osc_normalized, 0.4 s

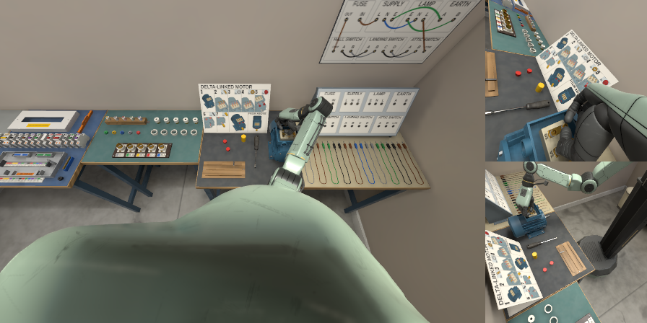R 718 -5 191, -2 -3 -100, 56 83 -3, 2, tips 22 41 128, 25 70 130, 8 53 81, -14 49 72. Base. Camera 92 20 914, 46 15 -88, 31 -95 0

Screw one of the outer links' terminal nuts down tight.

[0.000, 0.000, 0.000, 0.000, 0.000, 0.000, 1.00, -0.063, 0.048, -0.001, 0.058, -0.035, -0.001, 0.000, 0.000, 0.010, 0.000, 0.001, 0.015, 0.000, 0.000, 0.000]
